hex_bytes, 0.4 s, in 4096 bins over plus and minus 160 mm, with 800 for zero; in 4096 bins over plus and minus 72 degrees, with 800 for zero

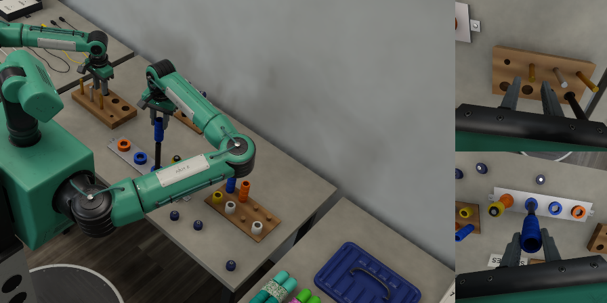R -85 1218 1315, 0 100 1, -93 0 37, 31. L -332 1345 1617, 1 100 0, -75 0 66, 33. Base. Camera 1477, 8 71 70, 99 -12 0

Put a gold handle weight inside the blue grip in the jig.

80881E8867FD81581DC4C7FE8168947F980D801B24800800800
